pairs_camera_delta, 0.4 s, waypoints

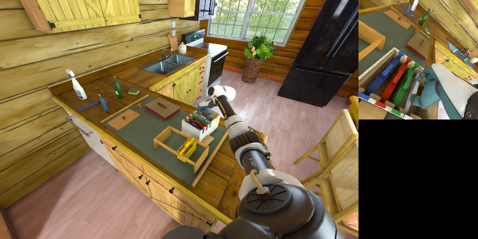R 152 -19 881, 0 76 64, -72 -45 54, 28, tips 15 17 124, 15 77 125, 7 43 73, -10 41 63, -22 39 57. Base. Head -36 40. Camera 1518, 0 -76 -65

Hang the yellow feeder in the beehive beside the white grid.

position x=-1 y=-6 z=-7 grip=+1 thumb thumb_x=-1 thumb_y=+0 thumb_z=+0 index index_x=+0 index_y=+0 index_z=+0 middle middle_x=+0 middle_y=+0 middle_z=+0 ring ring_x=+0 ring_y=+0 ring_z=+2 little little_x=+0 little_y=+0 little_z=+2 | base forward=+0 left=+0 turn_left=+0.0 | head pan=+0.1 tilt=+0.0
